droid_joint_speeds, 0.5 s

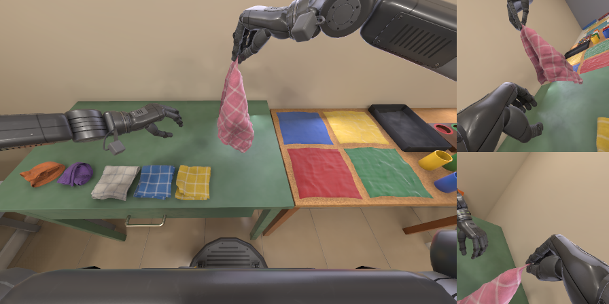R joints 110 44 -89 104 97 -34 11, 507 -25 1242, 29 41 -87, 50 71 50, 0, tips 14 43 125, 21 53 126, 4 50 125, -12 47 122, -28 49 109. L joints 126 64 -146 117 42 7 49, 464 185 1033, 32 -39 -86, -56 66 -50, 34, tips 15 -22 124, 21 -71 126, 4 -71 125, -12 -71 122, -27 -73 109. Torso joints 333. Base. Head 0 52. Camera 74 1 1416, 60 0 -80, 0 -100 0

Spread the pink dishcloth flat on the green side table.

[0.00, 0.00, 0.00, 0.00, 0.00, 0.00, 0.00, 1.00, 0.000, 0.000, 0.000, 0.000, 0.000, 0.000, 0.000, 0.000, 0.000, 0.000, 0.000, 0.000, 0.000, 0.000, 0.000, -0.24, -0.18, 0.33, -0.11, 0.31, -0.25, 0.24, 0.71, 0.000, -0.003, 0.001, 0.000, 0.000, 0.001, 0.000, 0.004, 0.000, 0.000, 0.000, 0.000, 0.000, 0.004, 0.000, 0.000, 0.000, 0.000, 0.000, 0.00, 0.00]
